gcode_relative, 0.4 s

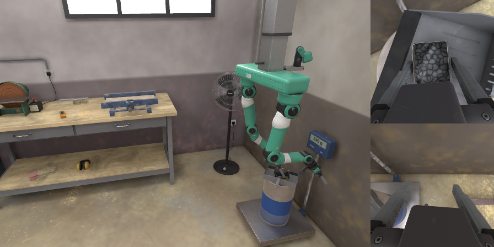R 325 -264 706, 62 -12 -78, -19 -98 0, 80. L 298 39 546, 46 -24 -86, -46 -89 0, 71. Base. Camera -928 -1163 1682, 28 87 -41, 95 -32 -1

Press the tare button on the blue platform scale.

T2 G91 G1 X0.8 Y-0.2 Z1.4 A0.2 B-0.1 C0.0 S66.8
